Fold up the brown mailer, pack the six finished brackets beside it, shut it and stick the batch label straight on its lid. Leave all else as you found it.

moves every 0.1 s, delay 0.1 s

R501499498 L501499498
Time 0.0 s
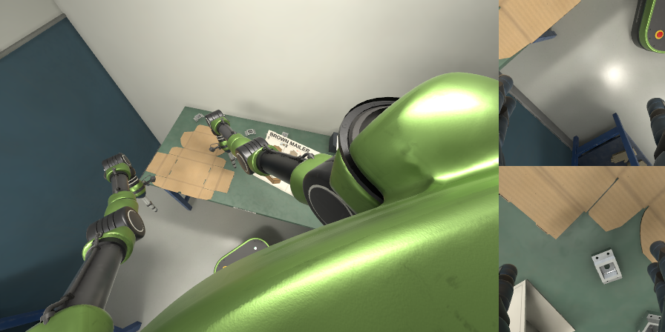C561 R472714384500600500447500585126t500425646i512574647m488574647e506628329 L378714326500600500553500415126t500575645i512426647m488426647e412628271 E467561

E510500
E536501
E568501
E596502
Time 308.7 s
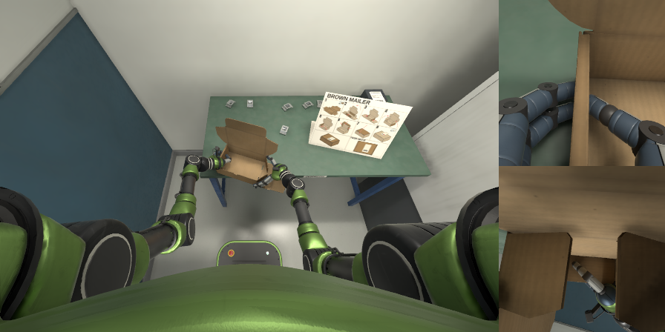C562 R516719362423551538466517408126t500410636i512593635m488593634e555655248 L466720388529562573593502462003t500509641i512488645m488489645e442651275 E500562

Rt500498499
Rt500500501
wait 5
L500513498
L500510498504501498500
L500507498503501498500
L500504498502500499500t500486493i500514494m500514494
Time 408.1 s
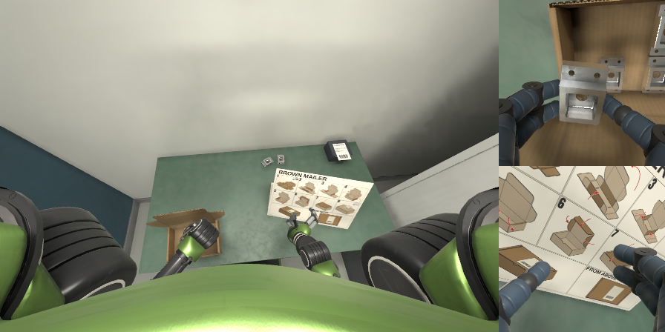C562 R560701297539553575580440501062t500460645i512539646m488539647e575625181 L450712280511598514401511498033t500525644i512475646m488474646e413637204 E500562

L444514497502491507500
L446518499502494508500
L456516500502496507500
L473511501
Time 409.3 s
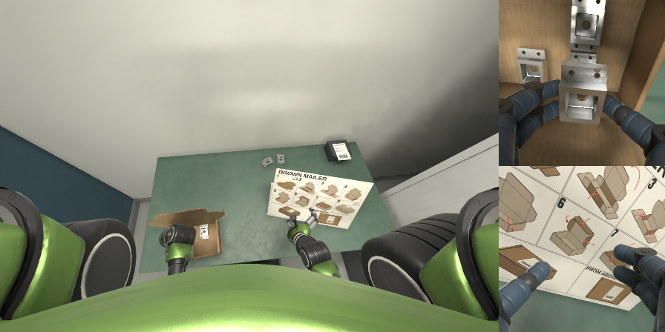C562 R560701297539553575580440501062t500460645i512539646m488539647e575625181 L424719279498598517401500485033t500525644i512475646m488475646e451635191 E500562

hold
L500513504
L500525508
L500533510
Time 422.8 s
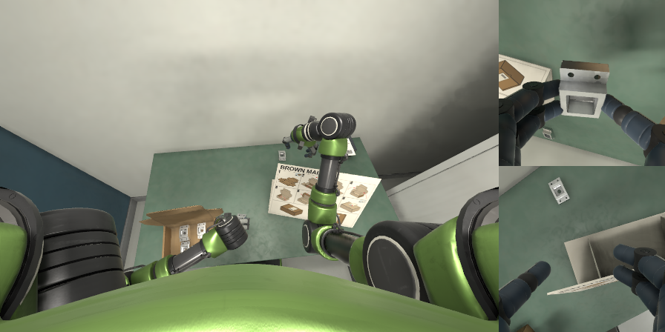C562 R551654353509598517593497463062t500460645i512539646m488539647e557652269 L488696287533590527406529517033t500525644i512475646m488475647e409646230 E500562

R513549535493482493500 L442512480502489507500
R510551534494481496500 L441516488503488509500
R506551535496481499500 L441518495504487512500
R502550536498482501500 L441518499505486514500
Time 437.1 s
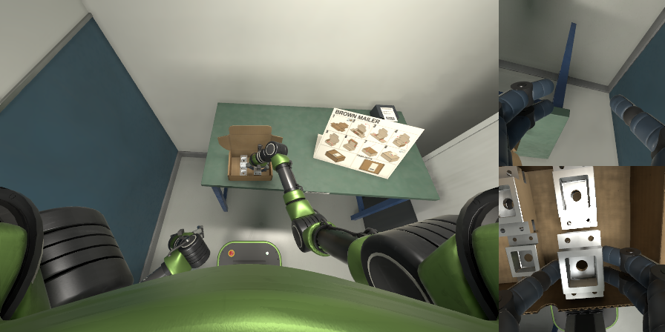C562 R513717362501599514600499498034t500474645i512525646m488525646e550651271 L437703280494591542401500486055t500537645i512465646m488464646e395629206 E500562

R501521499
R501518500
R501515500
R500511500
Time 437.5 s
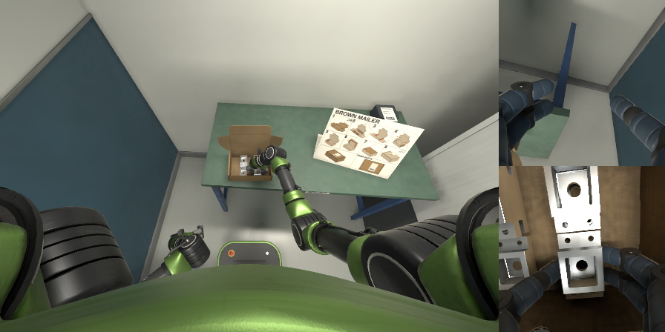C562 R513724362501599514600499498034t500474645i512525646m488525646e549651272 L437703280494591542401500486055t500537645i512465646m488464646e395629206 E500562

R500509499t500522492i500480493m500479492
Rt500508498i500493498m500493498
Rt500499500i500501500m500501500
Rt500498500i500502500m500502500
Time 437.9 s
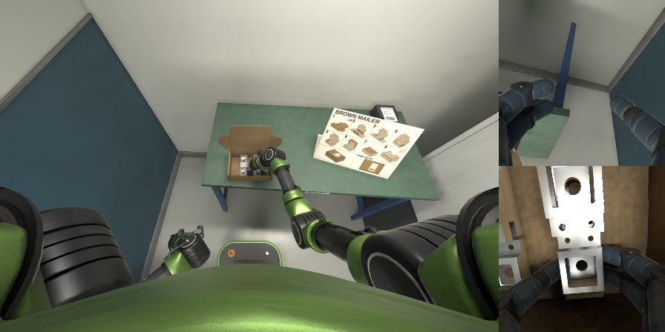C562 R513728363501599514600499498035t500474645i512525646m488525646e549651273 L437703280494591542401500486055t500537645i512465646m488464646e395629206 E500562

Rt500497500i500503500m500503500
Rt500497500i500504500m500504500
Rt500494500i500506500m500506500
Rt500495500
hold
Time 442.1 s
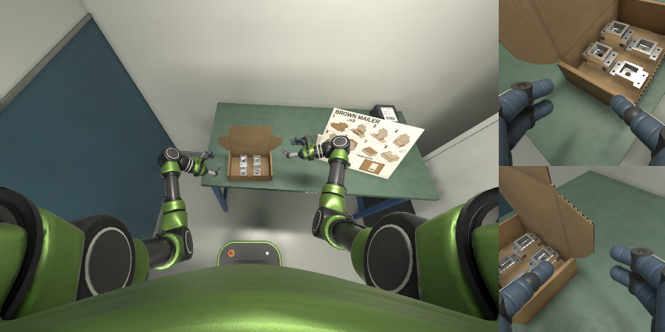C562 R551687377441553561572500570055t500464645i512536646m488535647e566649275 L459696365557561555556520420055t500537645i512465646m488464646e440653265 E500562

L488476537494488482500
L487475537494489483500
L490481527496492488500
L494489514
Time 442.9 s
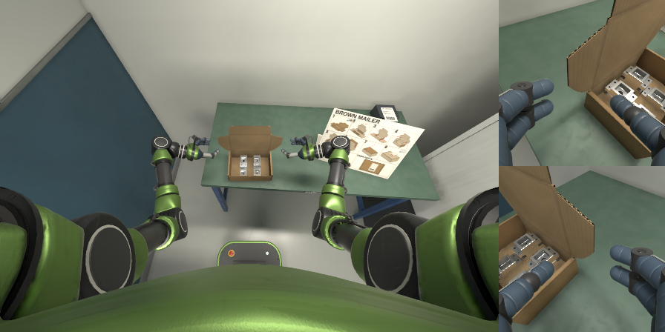C562 R551687377441553561572500570055t500464645i512536646m488535647e566650275 L455687378561553559569500428055t500537645i512465646m488464646e435650276 E500562

hold
hold
R499500499
R499500499
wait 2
R493505507499499499500m500499500 L507506507499501501500t500499500
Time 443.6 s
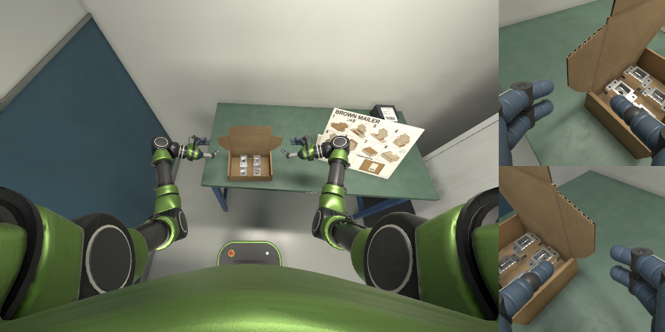C562 R551687377441553561572500570055t500464645i512536646m488535647e566650275 L455687378561553559569500428055t500537645i512465646m488464646e435650276 E500562

R486511515498498498500m500499500 L514512515498502501500t500495499i500503500m500503500
R480516522498497498500t500505500i500496500m500496500 L520516522498503502500t500498500i500502500m500502500
R479518522498497498500t500503500i500497500m500497500 L521517523498503503500t500493499i500505500m500506499
R481515519498497498500t500506499i500495499m500495499 L519515518498502503500t500499500i500502500m500503500
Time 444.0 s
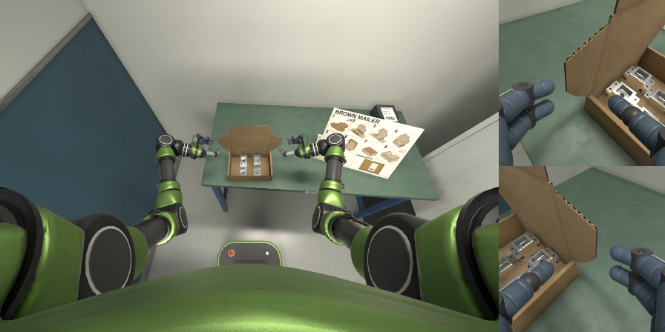C562 R547690382440555559570500571054t500464645i512535646m488534647e566648280 L459690383562554557568500427051t500534645i512466646m488466646e435648281 E500562

R485511513498498498500t500515497i500488498m500488498 L515511512498502502500t500493499i500505500m500505500
R490506505498499498500t500501500i500499500m500499500 L509507504498501502500t500499501i500502501m500502501
R494504499499499498500t500509499i500493500m500493499 L505503500t500494499i500505499m500505499
R497502496499500498500t500498502i500500501m500500501 L503502496499500502500t500485496i500512497m500512497
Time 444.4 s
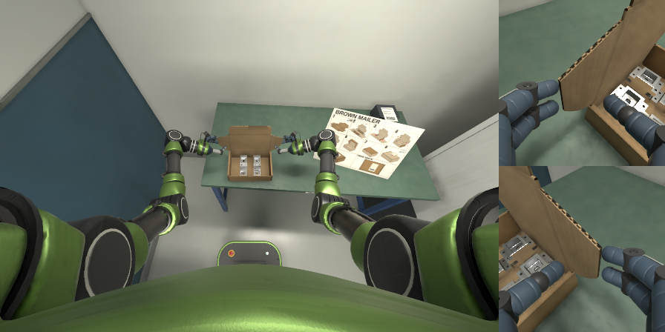C562 R541695387440557556568500573035t500475644i512527645m488526646e566645286 L464695387562558554566500425042t500529645i512470646m488470646e436645287 E500562

R498501496499500498500t500505500i500496500m500496500 L502501495t500496500i500505500m500505500
R498501496t500512497i500491498m500490498 L502501495499500501500i500503501m500498501
R498501496499501499500t500518494i500486497m500485496 L502501495499499501500t500501501i500499501m500500501
R498500494499502499500t500522490i500482494m500481493 L503500494498497501500t500487496i500510497m500511497
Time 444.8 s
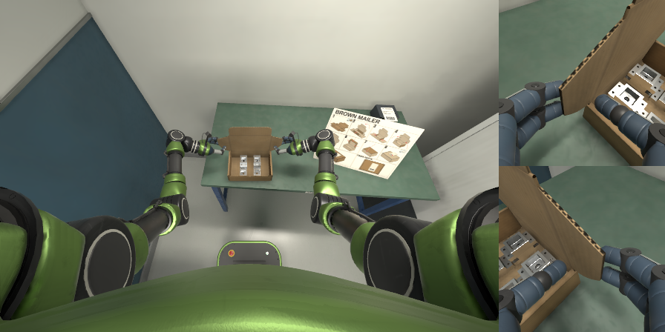C562 R541696386441559555568500573028t500479644i512524646m488524646e565645286 L465696387560559553566500425030t500523644i512476646m488475646e437646287 E500562

R497499492498504499500t500514493i500488496m500486495 L503499493499496501500t500483494i500513496m500515496
R497498491498505499500t500508498i500491498m500488497 L502498492499495501500t500479491i500517495m500519494
R497498492499505499500t500507498i500494499m500486496 L502498491499495501500t500485493i500512496m500515495
R498498492499505499500t500512495i500491497m500481493 L502498492499495501500t500492496
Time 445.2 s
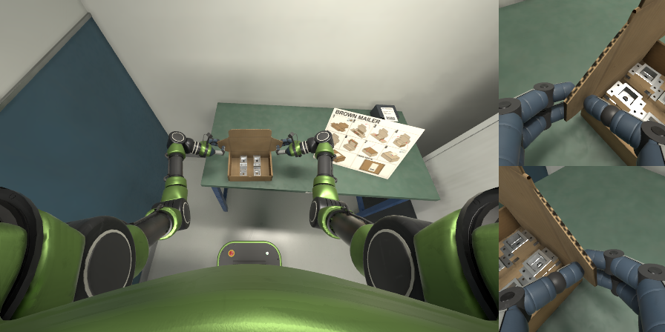C562 R540696384445561556571500570000t500494639i512508641m488515644e563647281 L466696384557561555569500428002t500507639i512490642m488485644e438648282 E500562

R498499492499506499500t500513494i500490496m500481492 L503498493499494501500t500492496i500505498m500514494
R496499492498508499500t500515492i500488495m500479491 L504498493498492502500t500491496i500506498m500515494
R495499492498510498500t500516493i500488495 L506499492498490502500t500486494i500512496m500520492
R493499491498512498500i500487494 L507498491498488502500
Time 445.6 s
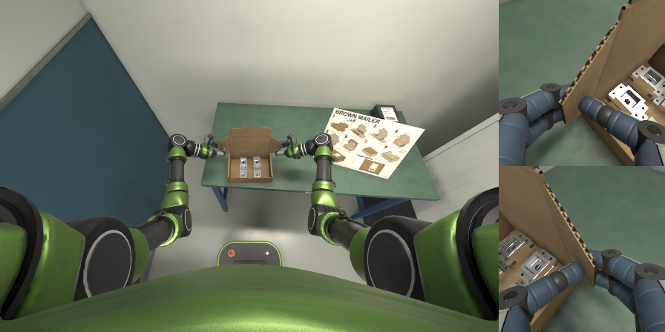C562 R539696382450563559576500565000t500495639i512507642m488513644e562650275 L467696382551563558575500433000t500505638i512492642m488486644e440650276 E500562

R492499491497514498500 L508499491498486501500i500513495m500520492
R491499491497515499500t500516492i500485493m500478491 L509499491497485501500t500486494i500514494m500521492
R490500492497516499500i500484492 L511499492497484501500t500486493i500515493
R488500493496518499500 L513499493496482502500i500516493
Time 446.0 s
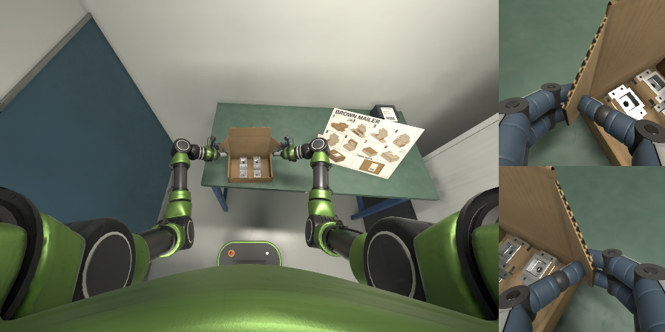C562 R537696380462566564586500551000t500495640i512508643m488511645e559652267 L469696380540566563584500446000t500504639i512492643m488488644e442653268 E500562

R486500494496521498500 L515500494496479502500t500484491i500518492m500520491
R484500494495523498500 L516500495495478501500
R483501495496523499500 L517500495495477501500
R482501497497523500500t500517490i500482491m500482491 L518500497497477500500
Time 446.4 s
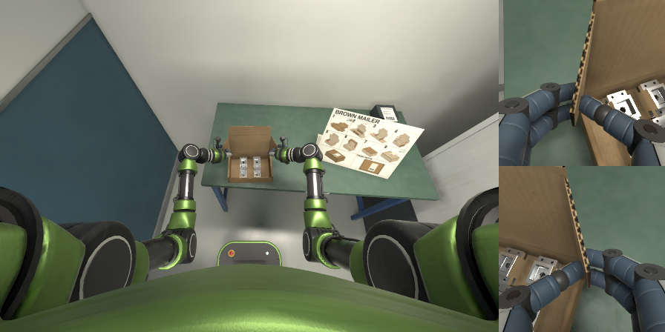C562 R534695379477570568595500532000t500495641i512508643m488510644e556654261 L472696379525570567594500465000t500504640i512491643m488490644e444654261 E500562

R481502499499523500500 L519501499498477500500i500519490m500517492
R481502501499523500500 L520502500500477500500
R481504500501521500500 L520503499501479500500
R486507495505514500500m500484493 L515506494506487500500i500521490m500515493
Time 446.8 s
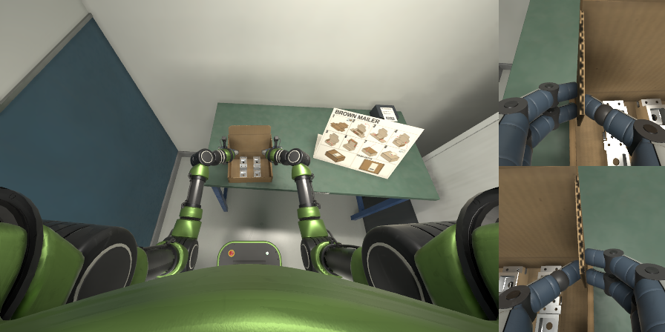C562 R528695379499572570600500502000t500495641i512509643m488509644e554655254 L477695379502572570600500496000t500505641i512489644m488491644e446655255 E500562

R492511489510504500500 L509511487510496500500
R498515484513496500500i500479490 L504515483513504500500
R501517484515490500500 L501517482514510500500i500524489m500513494
R502519485515486501500 L500519484514514499500
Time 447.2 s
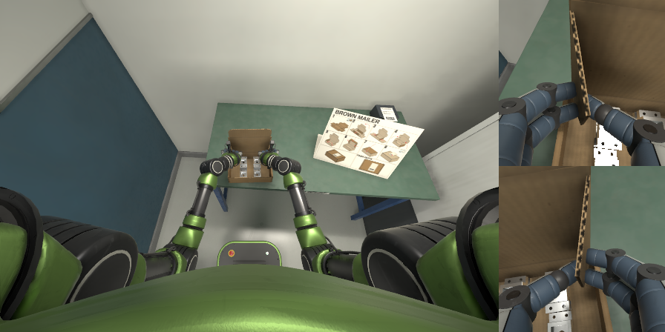C562 R526697376505565576600500494000t500494641i512510643m488508644e555655248 L480697377497564577600500503000t500505641i512488644m488492644e445655249 E500562

R503520488514483501500i500478490m500486493 L499520486513517499500
R504520490512480501500 L498521488512520499500
R505519493511479502500 L496521491511522498500
R506519495510477502500 L496520493510523498500
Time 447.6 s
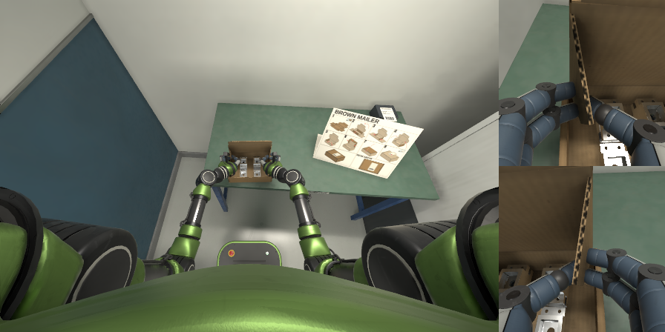C562 R527701372491550586599500511000t500494641i512511643m488508644e556655243 L478701373511550586599500487000t500505641i512487644m488492644e444655244 E500562

R505517496509478503500 L496518495509522497500t500482489i500520492m500516492
R503511497506484502500 L498513497506516498500
R500507498503491501500
L502505500
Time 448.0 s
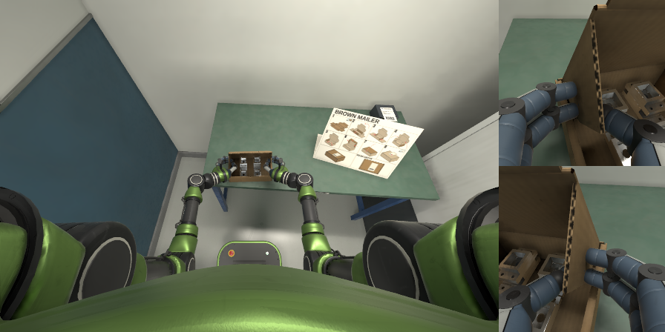C562 R529706369470539587595500533000t500494642i512511643m488508645e555655246 L476706369532539587594500465000t500506641i512488644m488491644e445655246 E500562

hold
hold
Rt500515492i500482492m500490495
Rt500505498i500494498m500496499
Rt500499500i500501500m500501500
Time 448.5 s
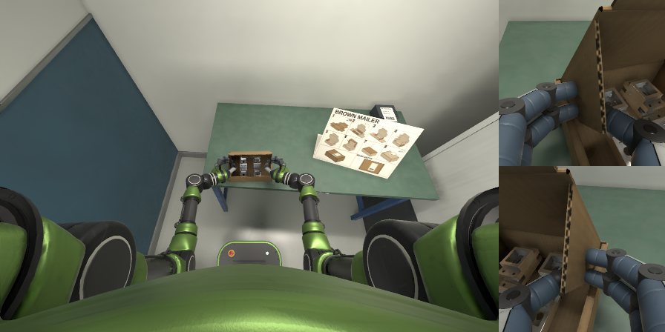C562 R529706369468538587594500534000t500494642i512511643m488508645e555655247 L476706369534538586593501463000t500506641i512488644m488491644e445655247 E500562

Rt500498500i500502500m500502500
Rt500497500i500503501m500503500
Rt500496500i500503500m500504500
Rt500490502i500509502m500511501 L502503500499502500500
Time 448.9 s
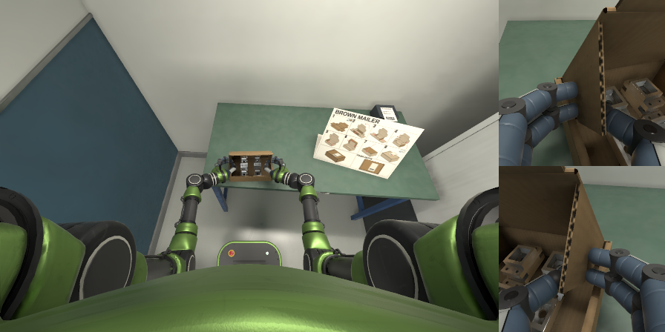C562 R529707369468539586594500535005t500491642i512514643m488511645e555655246 L476706369534538586593501463000t500506641i512488644m488491644e445655247 E500562

Rt500489502i500511502
Rt500491502i500512503m500510501
Rt500494501m500507501
R502499498500499500500t500496501i500501501m500504501
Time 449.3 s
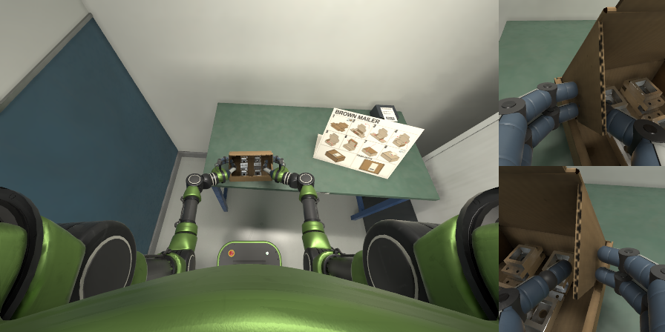C562 R529707369467539586593500536026t500481644i512525646m488521646e555655247 L476706369535538586593501462000t500506641i512488644m488491644e445655247 E500562

R508494489500497500500i500495500m500500501
R515488478500495500500t500497501i500496500m500499500 Lt500481488i500518493m500518491
R520485470500493500500t500498500i500497500m500499500
R522483468500493500500t500495500i500502500m500503500
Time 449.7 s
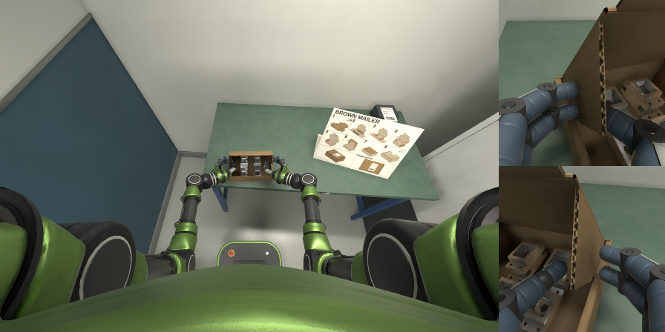C562 R532705364464539585592500539031t500476646i512525647m488524647e555655243 L476706369535538586593500462000t500506641i512488644m488491644e445655247 E500562

R521484476497496499500t500496500
R519485485495501497500t500496500i500503500m500504500
R518485493493504496500t500496500i500504500m500504500
R518485494492505496500i500504500m500504500
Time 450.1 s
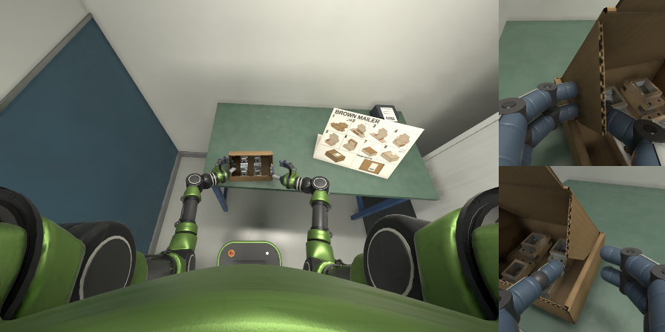C562 R538700357461542582590500543038t500472645i512526647m488527647e553654239 L476706369535538586593501462000t500506641i512488644m488491644e445655248 E500562

R519485495492505496500t500496500i500505500m500505500
R519485495492506495500t500497500
R519485495492506495500t500495500i500505500m500505500
R518485495492506495500
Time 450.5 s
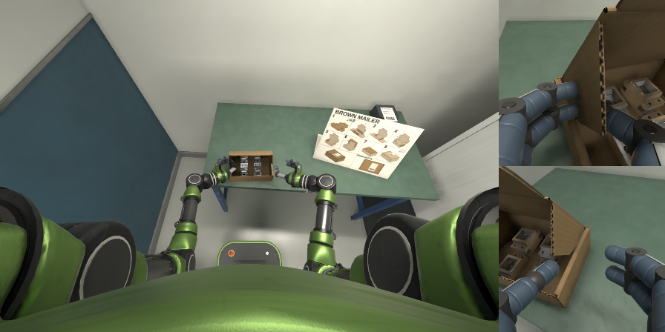C562 R544695355468551580593499538047t500468645i512531647m488531647e552654236 L476706369535538586593501462000t500506641i512488644m488491644e445655248 E500562

R514485498491505496500t500494500i500506500m500506500
R509484501491504495500t500497500i500504500m500503500
R504483504490503495500t500494500i500506500m500506500
R502482506490502495500t500496500i500504500m500504500
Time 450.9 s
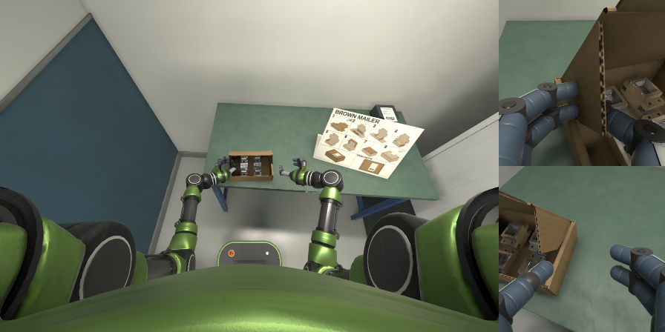C562 R549690354476561576595498532057t500462645i512536647m488536647e552654236 L476706369535538586593501462000t500506641i512488644m488491644e445655248 E500562

R500482507490502495500t500494500i500506500m500506500
R500481508490502495500i500504500
R499482508489503495500t500494500i500506500m500506500
R499482508489502495500t500496500i500504500m500504500
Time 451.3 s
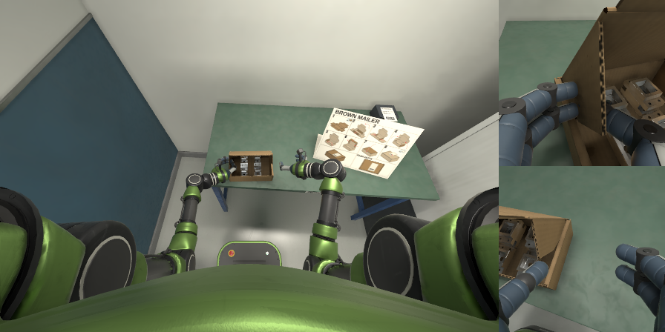C562 R549684356482571568595496530068t500457645i512542647m488542647e554655241 L476706369535538586593501462000t500506641i512488644m488491644e445655247 E500562

R499482508489502495500t500494500i500506500m500506500
R500482508490502495500t500496500
R500481508490502495500t500494500i500506500m500506500
R500481508490502495500t500496500
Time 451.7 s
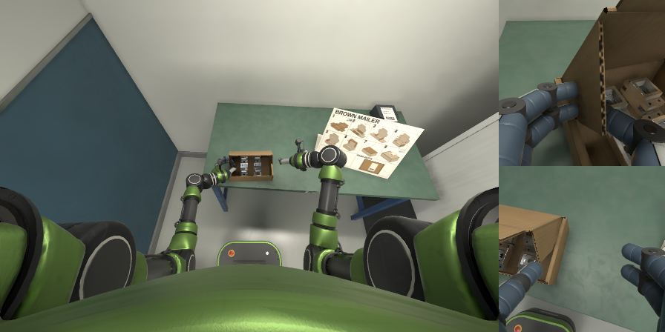C562 R549679359488580559596494528080t500451646i512548647m488548647e556655249 L476706369535538586593501462000t500506641i512488644m488491644e445655247 E500562

R499481508489502495500t500494500i500506500m500506500
R499482508489502495500
R499482508489503495500t500495500i500506500m500506500
R498483508490502495500t500496500
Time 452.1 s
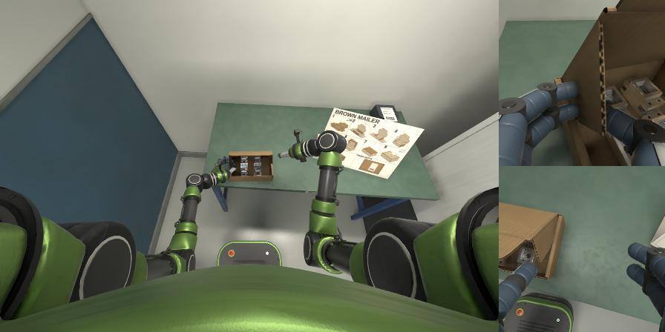C562 R549672362495588547596491526093t500445646i512554647m488554647e558653263 L476706369535538586593501462000t500506641i512489644m488491644e445655247 E500562

R493486507492502496500t500495500i500505500m500505500
R487491507t500495500i500505500m500505500
R481496506t500495500i500505500m500505500
R478499507t500495500i500505500m500505500
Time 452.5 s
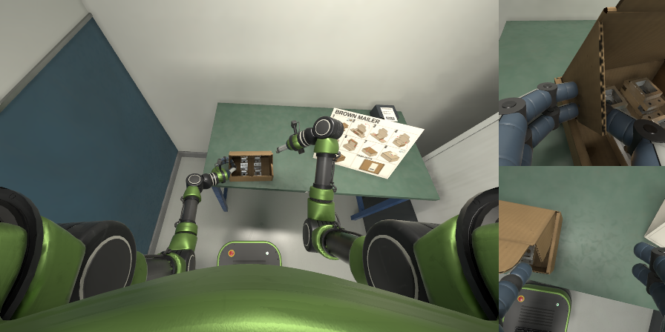C562 R547668364500592540596490525103t500440646i512559647m488559647e557652269 L476706369535538586593501462000t500506641i512489644m488491644e445655247 E500562

R476500506500500500500t500495499i500505499m500505499
R476500506t500495499i500505499m500505499
R476501506t500495500i500505500m500505500
R476501507m500504500
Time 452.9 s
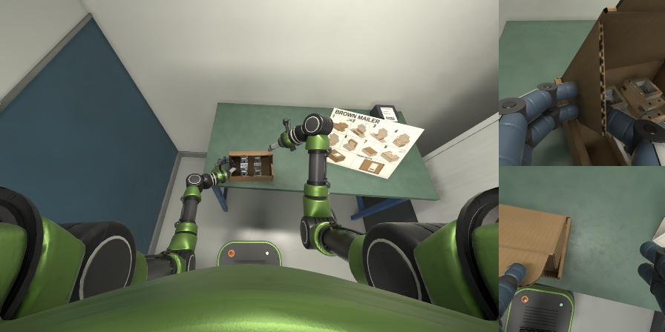C562 R539668366500592539596489525114t500434645i512565647m488565647e556651271 L476706369535538586593501462000t500506641i512489644m488491644e445655247 E500562

R475501507t500496500i500504500m500505500
R475500507t500496500i500503500
R475501506t500495500i500505500m500505500
R477501504500500500500m500503500
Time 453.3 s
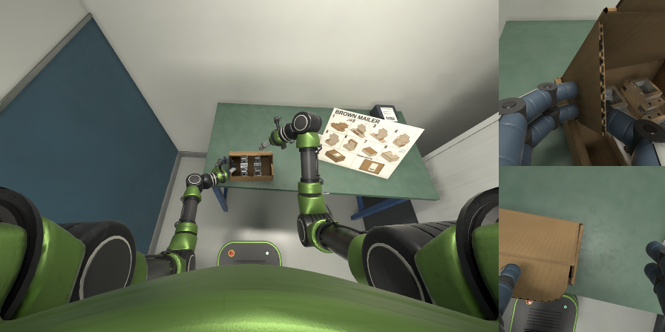C562 R531668369500592539596489525126t500428645i512570647m488571647e553651274 L476706369535538586593501462000t500506641i512489644m488491644e445655247 E500562

R485504497
R492507489
R499511483 Lt500480487i500517494
R501512481
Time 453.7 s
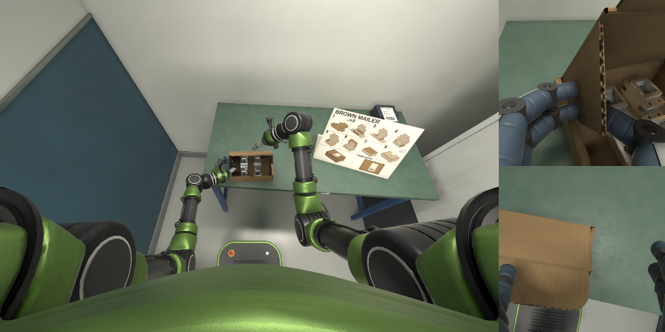C562 R525669369500592539596489525126t500425645i512574647m488574647e552651273 L477706369535538586593500462000t500506641i512489644m488491644e445655247 E500562

R502514481
R501515483
R501518485
R501520488
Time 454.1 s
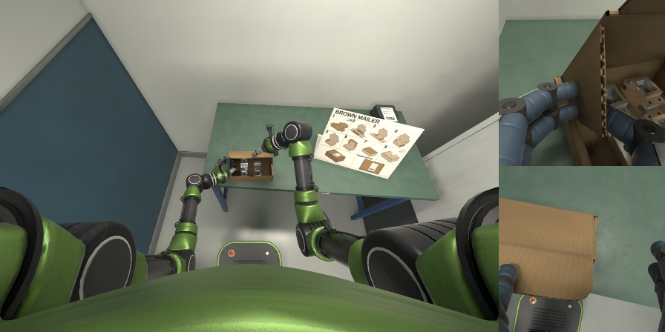C562 R525674363500592539596490525126t500425645i512574647m488574647e553653266 L477707369535538586593500462000t500506641i512489644m488491644e445655247 E500562

R501523492
R501525495
R500525500
R500524504t500503501
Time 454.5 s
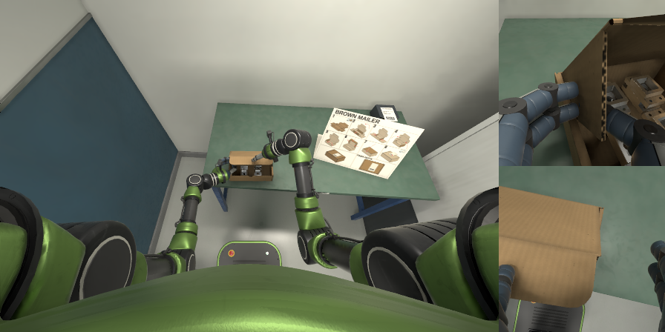C562 R525680360499592539596491525126t500423644i512574647m488574647e553653261 L477708369535538586593500462000t500506642i512489644m488491644e445655247 E500562

R500522510t500503502
R500519513t500504502
R500512509
R500503503t500505502
